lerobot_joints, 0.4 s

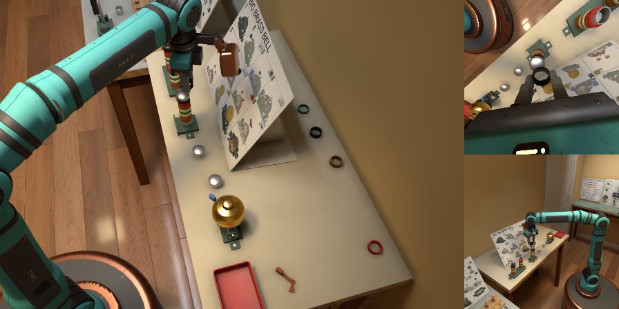R joints -19 0 92 0 88 61, 623 191 174, 0 0 -100, 67 74 0, 33. Camera 266 -535 959, 33 48 -81, 82 -57 0
{"j1.pos": -18.8, "j2.pos": -0.4, "j3.pos": 92.4, "j4.pos": -0.2, "j5.pos": 87.7, "j6.pos": 60.8, "grip.pos": 30}

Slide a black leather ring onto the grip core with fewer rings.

{"j1.pos": -27.4, "j2.pos": 6.3, "j3.pos": 86.2, "j4.pos": 0.1, "j5.pos": 87.3, "j6.pos": 55.6, "grip.pos": 0}
